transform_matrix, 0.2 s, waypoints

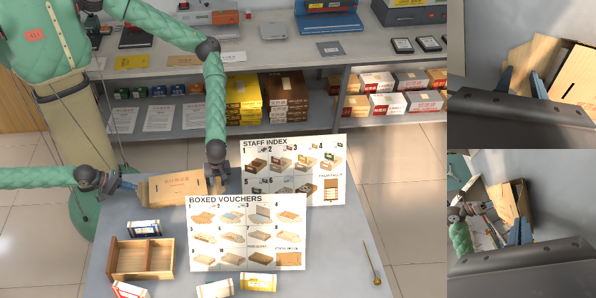R 641 39 70, 35 74 -58, -24 -52 -82, 3. L 789 359 14, -2 -4 -100, -42 -91 4, 36. Base. Camera 1770 -182 1372, -60 36 -72, 56 83 -5
right matrix: 0.905 -0.243 0.349 0.641 -0.425 -0.522 0.740 0.039 0.002 -0.818 -0.576 0.070; gripper: 0.003
left matrix: 0.908 -0.420 -0.016 0.789 -0.420 -0.907 -0.035 0.359 0.000 0.039 -0.999 0.014; gripper: 0.036
base: 0.000 0.000 0.000

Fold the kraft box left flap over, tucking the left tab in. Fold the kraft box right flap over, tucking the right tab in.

right matrix: 0.905 -0.242 0.350 0.639 -0.426 -0.521 0.740 0.036 0.003 -0.818 -0.575 0.065; gripper: 0.000
left matrix: 0.906 -0.422 -0.022 0.787 -0.423 -0.905 -0.049 0.358 0.001 0.053 -0.999 0.005
